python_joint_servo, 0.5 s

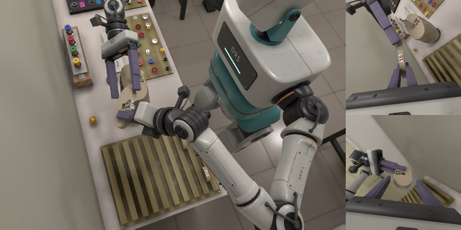R joints 116 56 -122 110 4 28 -43, 483 -40 360, 21 94 -26, 61 -34 -72, 91. L joints 94 45 -73 113 -95 63 127, 513 37 357, 45 -56 -69, -63 35 -70, 15. Torso joints 364. Base. Camera 553 338 1057, -23 -33 -92, -92 39 8
right.servo_j([2.029, 0.982, -2.133, 1.925, 0.066, 0.484, -0.745])
right.gripper.move(0.091)
left.servo_j([1.634, 0.780, -1.270, 1.979, -1.660, 1.107, 2.209])
left.gripper.move(0.015)
torso.move(0.364)
base.move(0.000, 0.000, 0.000)

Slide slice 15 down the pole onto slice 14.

right.servo_j([1.959, 0.840, -2.059, 1.838, 0.099, 0.427, -0.741])
left.servo_j([1.634, 0.780, -1.270, 1.979, -1.659, 1.107, 2.209])
left.gripper.move(0.011)
